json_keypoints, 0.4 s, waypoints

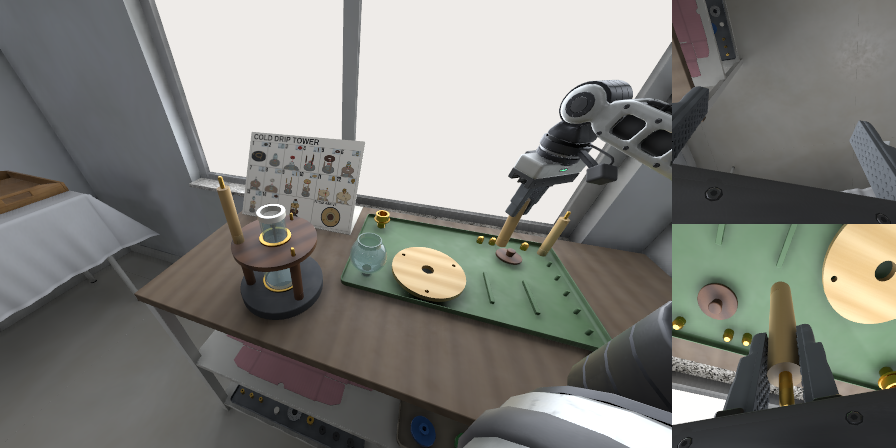R 284 -603 209, 13 -4 -99, 26 96 -1, 21. L 307 274 471, 0 -1 -100, -34 94 -1, 110. Base. Head -31 35. Camera 116 -45 465, 71 -42 -57, -51 -86 0
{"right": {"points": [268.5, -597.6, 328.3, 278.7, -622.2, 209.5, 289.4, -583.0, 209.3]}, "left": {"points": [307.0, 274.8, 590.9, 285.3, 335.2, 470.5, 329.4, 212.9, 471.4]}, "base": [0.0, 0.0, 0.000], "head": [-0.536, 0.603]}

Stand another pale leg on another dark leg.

{"right": {"points": [350.8, -484.0, 358.4, 366.4, -499.7, 239.6, 369.1, -470.4, 239.7]}, "left": {"points": [307.1, 275.0, 590.9, 285.4, 335.3, 470.4, 329.5, 213.1, 471.3]}, "base": [0.0, 0.1, 0.000]}
